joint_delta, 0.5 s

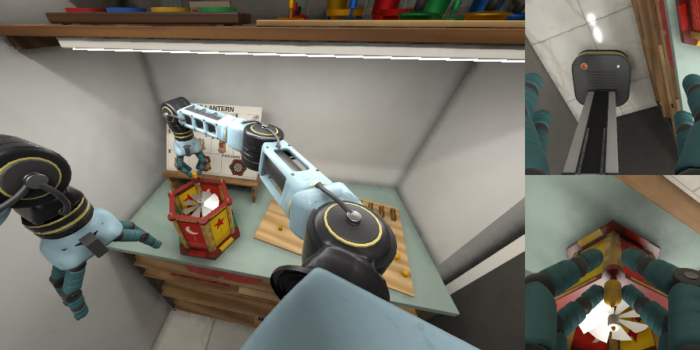R joints 87 44 -79 45 -97 95 -50, 594 -426 1029, 0 1 -100, -63 -78 -1, 14, tips 18 -15 131, 19 15 131, -19 15 131, -19 -15 131. L joints 100 2 -82 84 -81 99 -6, 403 -81 1115, 0 0 -100, 0 -100 0, 112, tips 19 66 131, 19 -66 131, -19 -66 131, -19 66 131. Torso joints 748. Base. Head -60 39. Camera 98 -76 1459, 39 -67 -63, -86 -50 0

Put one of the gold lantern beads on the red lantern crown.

R486506501509502485503509t500496500i500505500m500503499r500497499 B500500500 E501500
